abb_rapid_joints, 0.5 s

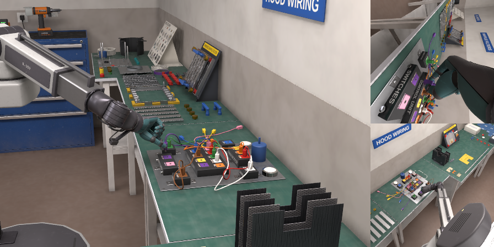R joints 46 73 121 61 -74 -163, 609 -324 83, 74 -12 -66, 16 99 0, 0, tips 16 36 122, 16 60 122, 7 32 72, -8 29 65, -18 31 58. Torso joints 698. Base. Camera 452 -1829 678, 14 93 -33, 99 -15 0
MoveAbsJ [45.6,73.3,121.2,60.9,-74.2,-162.6], vmax, fine, tool0;
g_MoveTo 0.0;
Set_thumb [16.0,36.2,122.2];
Set_index [16.1,59.9,121.8];
Set_middle [6.6,32.3,71.8];
Set_ring [-7.7,29.0,65.0];
Set_little [-17.5,31.0,58.2];
Set_torso [698.2];
Set_base [0.0,0.0,0.0];

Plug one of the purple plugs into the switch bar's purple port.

MoveAbsJ [45.2,73.0,128.4,60.1,-74.2,-161.4], vmax, fine, tool0;
Set_thumb [18.0,44.2,119.2];
Set_index [16.9,53.9,120.8];
Set_middle [6.6,32.3,72.0];
Set_ring [-7.9,28.6,63.4];
Set_little [-16.9,31.1,59.2];
Set_base [-0.1,0.0,0.0];
